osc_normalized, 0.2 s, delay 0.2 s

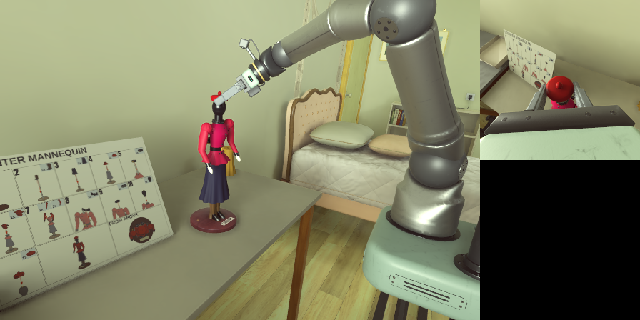R 600 101 388, 68 39 -63, 49 -87 -1, 50. Base. Camera 81 854 487, 48 -83 -29, -85 -52 7

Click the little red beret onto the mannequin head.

[0.000, 0.000, 0.000, 0.000, 0.000, 0.000, -0.17, 0.000, 0.000, 0.000]
